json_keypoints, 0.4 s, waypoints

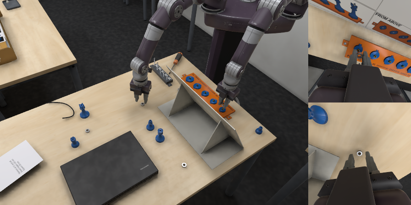R 456 -500 50, -1 0 -100, -14 -99 0, 36. L 434 -87 58, -1 1 -100, -62 -78 0, 19. Base. Camera 1259 -327 942, -66 -9 -75, -14 99 0
{"right": {"points": [457.0, -500.0, 170.0, 460.2, -471.6, 50.1, 452.2, -527.5, 49.9]}, "left": {"points": [435.0, -88.1, 178.2, 422.1, -102.7, 58.2, 446.5, -72.1, 58.2]}, "base": [0.0, 0.0, 0.000]}

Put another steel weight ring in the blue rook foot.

{"right": {"points": [455.8, -499.2, 165.1, 459.6, -471.2, 45.1, 451.6, -527.1, 45.1]}, "left": {"points": [435.3, -87.5, 174.7, 428.3, -94.7, 54.7, 440.9, -78.9, 54.7]}, "base": [0.3, 0.0, 0.000]}
